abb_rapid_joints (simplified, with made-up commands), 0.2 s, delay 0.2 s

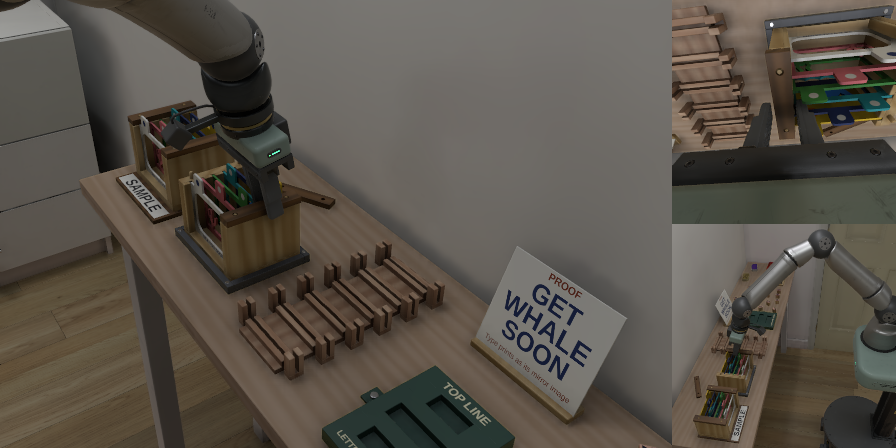R joints 8 47 36 89 -41 47 45, 635 161 112, 18 0 -98, 1 100 0, 27. Torso joints 525. Camera 253 -512 612, 49 66 -57, 82 -58 2
MoveAbsJ [7.8,46.7,36.2,89.3,-40.8,46.6,44.9], v10, fine, tool0;
g_MoveTo 27.0;
Set_torso [524.6];

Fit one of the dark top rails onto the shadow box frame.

MoveAbsJ [8.0,46.0,36.7,89.0,-40.1,47.6,44.2], v50, fine, tool0;
